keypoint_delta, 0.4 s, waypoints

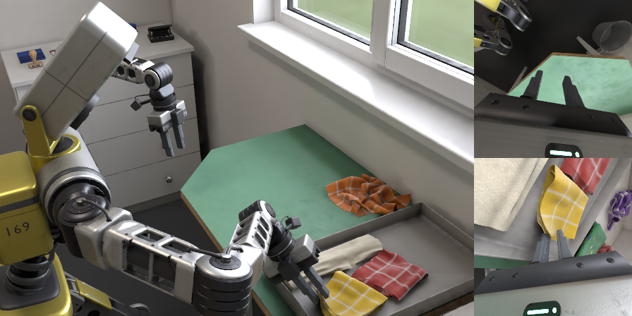R 128 835 859, 58 78 -24, 78 -61 -9, 16. L -208 743 1343, 12 99 -8, 50 1 87, 41. Base. Camera 875, -3 50 86, 100 5 0

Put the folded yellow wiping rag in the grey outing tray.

R498498500492506502507494500 L500500500 B500500500
